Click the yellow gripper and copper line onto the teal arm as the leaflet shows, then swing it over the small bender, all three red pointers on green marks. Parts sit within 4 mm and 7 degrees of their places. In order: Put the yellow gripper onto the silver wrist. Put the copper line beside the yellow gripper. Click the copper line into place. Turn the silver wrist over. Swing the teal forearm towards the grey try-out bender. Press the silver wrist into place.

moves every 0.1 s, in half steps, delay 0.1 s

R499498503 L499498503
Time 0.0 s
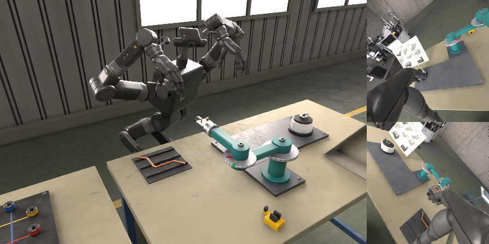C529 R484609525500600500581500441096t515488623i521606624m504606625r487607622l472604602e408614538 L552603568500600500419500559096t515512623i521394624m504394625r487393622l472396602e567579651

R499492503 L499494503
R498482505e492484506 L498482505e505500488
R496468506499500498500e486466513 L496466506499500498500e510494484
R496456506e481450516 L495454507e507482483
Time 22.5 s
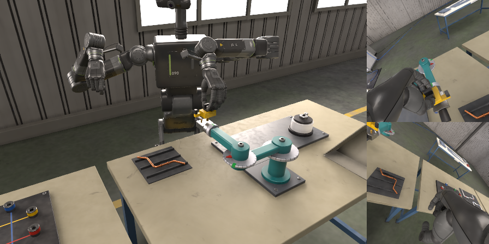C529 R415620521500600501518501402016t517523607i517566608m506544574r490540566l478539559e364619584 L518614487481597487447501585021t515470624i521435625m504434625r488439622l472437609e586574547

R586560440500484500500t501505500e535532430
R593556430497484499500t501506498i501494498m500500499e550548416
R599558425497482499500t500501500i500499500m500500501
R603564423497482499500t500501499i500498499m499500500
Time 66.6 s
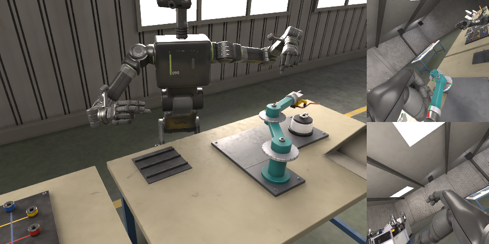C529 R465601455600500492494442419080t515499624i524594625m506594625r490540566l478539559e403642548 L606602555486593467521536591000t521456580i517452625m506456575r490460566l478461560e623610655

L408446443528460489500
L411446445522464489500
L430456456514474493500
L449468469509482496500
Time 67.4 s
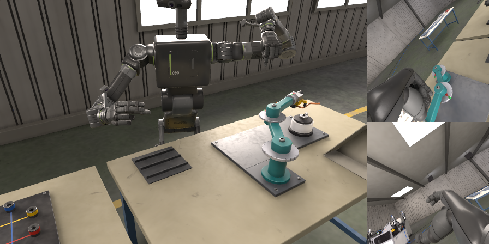C529 R465601454600500492494442419080t515499624i524594625m506594625r490540566l478539559e403642548 L587590543501598482496518598000t521456580i517452625m506456575r490460566l478461560e633592620

hold
hold
hold
hold
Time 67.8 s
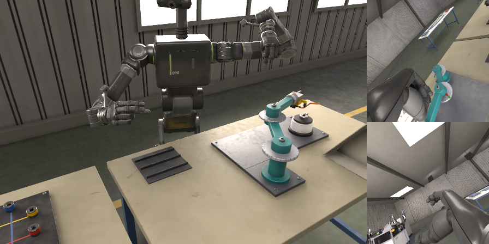C529 R465601454600500492494442419080t515499624i524594625m506594625r490540566l478539559e403642548 L587590543501598482496518598000t521456580i517452625m506456575r490460566l478461560e633591620

hold
hold
hold
hold
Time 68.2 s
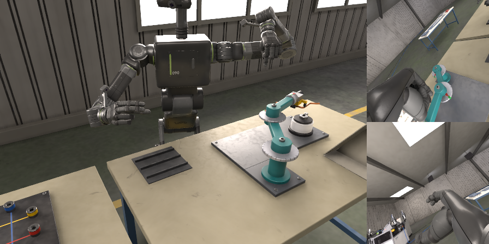C529 R465601454600500492494442419080t515499624i524594625m506594625r490540566l478539559e403642548 L587590543501598482496518598000t521456580i517452625m506456575r490460566l478461560e633591620

hold
hold
hold
hold
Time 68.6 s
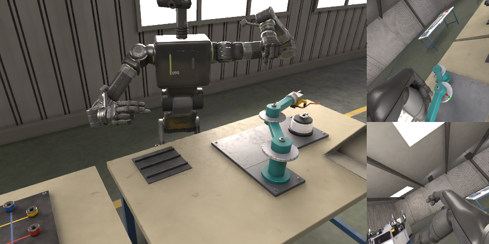C529 R465601454600500492494442419080t515499624i524594625m506594625r490540566l478539559e403642548 L587590543501598482496518598000t521456580i517452625m506456575r490460566l478461560e633591620

done
